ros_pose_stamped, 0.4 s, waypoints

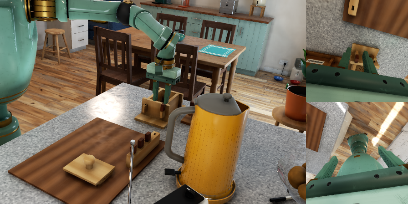R 345 -44 448, 0 0 -100, 0 -100 0, 110. L 347 646 133, 0 0 -100, -64 -77 0, 32. Base. Camera 1275 375 568, -88 23 -42, 22 97 8
right_pose: {position: {x: 0.3448, y: -0.0442, z: 0.4476}, orientation: {x: 1.000, y: 0.001, z: -0.002, w: 0.000}}
right_gripper: {position: 0.1100}
left_pose: {position: {x: 0.3467, y: 0.6455, z: 0.1330}, orientation: {x: 0.940, y: -0.343, z: 0.001, w: 0.000}}
left_gripper: {position: 0.0318}
base: {forward: 0.0000, left: 0.0000, turn_left: 0.000}

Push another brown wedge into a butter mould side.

right_pose: {position: {x: 0.3456, y: -0.0441, z: 0.4474}, orientation: {x: 1.000, y: 0.001, z: -0.002, w: 0.000}}
left_pose: {position: {x: 0.4814, y: 0.5755, z: 0.1145}, orientation: {x: 0.938, y: -0.347, z: 0.000, w: -0.003}}
left_gripper: {position: 0.0358}
base: {forward: 0.0000, left: 0.0001, turn_left: 0.000}
